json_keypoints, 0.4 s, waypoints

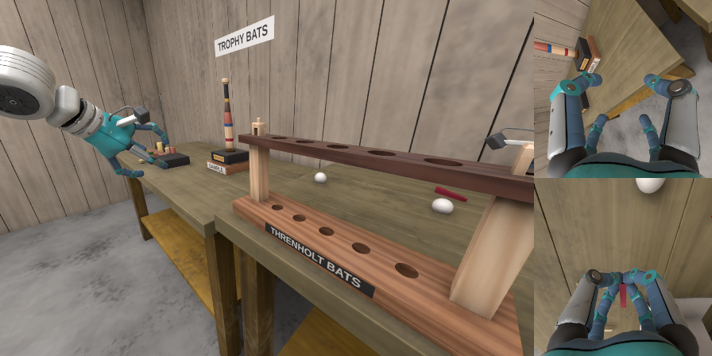R 560 -377 68, 0 1 -100, 28 -96 0, 6, tips 0 -7 120, 7 0 119, 0 12 122, -13 0 122. L 525 382 126, 77 -10 -63, -35 -89 -29, 77, tips 0 45 123, 45 0 123, 0 -45 123, -45 0 123. Base. Head 13 20. Camera 168 22 231, 91 22 -34, 23 -97 0
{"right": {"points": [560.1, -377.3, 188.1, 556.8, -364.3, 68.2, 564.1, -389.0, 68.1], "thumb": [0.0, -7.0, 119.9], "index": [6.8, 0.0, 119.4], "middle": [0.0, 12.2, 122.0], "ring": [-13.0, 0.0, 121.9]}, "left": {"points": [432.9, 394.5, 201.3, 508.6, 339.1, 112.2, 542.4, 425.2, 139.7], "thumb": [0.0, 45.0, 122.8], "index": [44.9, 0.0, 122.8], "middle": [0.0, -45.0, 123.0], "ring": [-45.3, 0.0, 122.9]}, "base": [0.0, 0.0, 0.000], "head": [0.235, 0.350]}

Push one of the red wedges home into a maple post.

{"right": {"points": [559.8, -377.9, 188.0, 557.3, -367.7, 68.0, 563.0, -386.9, 67.9], "thumb": [0.0, -1.7, 116.9], "index": [-2.1, 1.0, 114.4], "middle": [-2.0, -4.8, 112.0], "ring": [5.0, 1.0, 111.8]}, "left": {"points": [432.9, 394.5, 201.3, 508.6, 338.9, 112.2, 542.6, 425.3, 139.8], "thumb": [0.0, 45.3, 122.6], "index": [44.8, 0.0, 122.9], "middle": [0.0, -45.0, 123.1], "ring": [-45.2, 0.0, 122.9]}, "base": [-7.5, 2.0, -0.032]}
